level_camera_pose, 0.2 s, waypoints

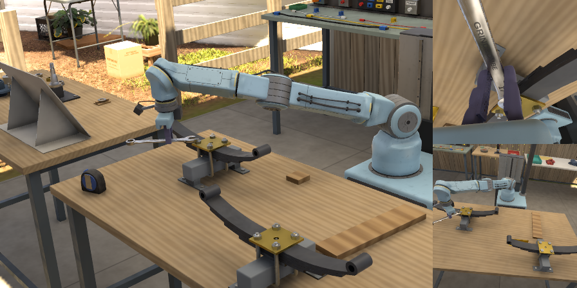R -189 691 1807, 1 100 0, 10 -1 99, 18. Camera 824, -3 37 93, 100 7 0
R453673702501600500510499599018

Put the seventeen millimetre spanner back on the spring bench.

R453668702500600500509500600000
